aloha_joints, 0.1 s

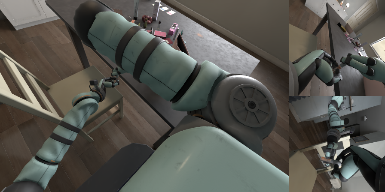R joints 110 8 147 113 61 150 -75, 470 -262 86, 53 26 -80, 7 93 36, 0, tips 12 30 89, 16 48 91, 6 38 53. L joints 49 0 -53 75 41 -29 113, 453 -263 67, -21 -97 -9, -88 15 45, 0, tips 11 -29 90, 15 -46 93, 5 -37 53. Torso joints 196. Camera 141 -54 540, 29 -44 -85, -69 -72 13
[0.855, -0.007, -0.930, 1.309, 0.722, -0.510, 1.966, 0.00, 0.011, -0.029, 0.090, 0.015, -0.046, 0.093, 0.005, -0.037, 0.053, 1.925, 0.141, 2.568, 1.969, 1.058, 2.612, -1.309, 0.00, 0.012, 0.030, 0.089, 0.016, 0.048, 0.091, 0.006, 0.038, 0.053, 0.196]

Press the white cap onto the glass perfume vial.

[0.863, -0.007, -0.926, 1.312, 0.727, -0.516, 1.969, 0.00, 0.018, -0.051, 0.076, 0.020, -0.026, 0.076, 0.005, -0.037, 0.053, 1.913, 0.137, 2.574, 1.967, 1.066, 2.608, -1.316, 0.00, 0.018, 0.049, 0.077, 0.019, 0.029, 0.077, 0.006, 0.038, 0.053, 0.196]
